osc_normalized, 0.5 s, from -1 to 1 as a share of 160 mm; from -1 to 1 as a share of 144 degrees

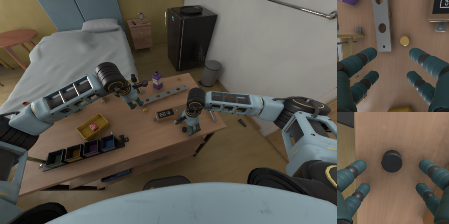R 390 -153 27, 0 0 -100, 94 34 0, 67, tips 19 -42 131, 19 42 131, -19 41 131, -19 -42 131. L 517 94 150, 42 -13 -90, -90 -21 -38, 41, tips 19 28 131, 19 -28 131, -19 -28 131, -19 28 131. Base. Camera 125 -10 568, 57 -8 -82, -14 -99 0

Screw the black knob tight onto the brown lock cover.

[-0.001, 0.000, -0.023, 0.000, 0.000, 0.000, -0.20, 0.000, 0.000, 0.000, 0.000, 0.000, 0.000, 0.000, 0.000, 0.000, 0.000, 0.000, 0.000, 0.000, 0.000, 0.000, 0.000, 0.000, 0.000, 0.26, 0.000, 0.000, 0.000, 0.000, 0.000, 0.000, 0.000, 0.000, 0.000, 0.000, 0.000, 0.000, 0.000, 0.000, 0.000]
